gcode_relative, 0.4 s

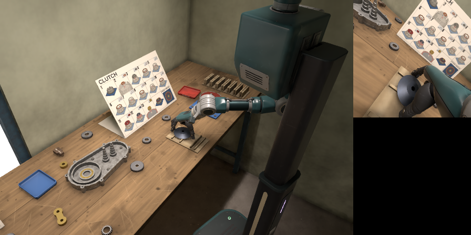R 374 66 19, 1 1 -100, 95 31 1, 96, tips 15 -9 124, 24 103 125, 6 103 125, -10 41 66, -22 39 59. Base. Camera -355 730 861, 60 -52 -61, -64 -77 2

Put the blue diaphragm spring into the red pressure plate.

G91 G1 X14.7 Y4.1 Z0.8
M100 (thumb) 0.7 1.5 -0.3
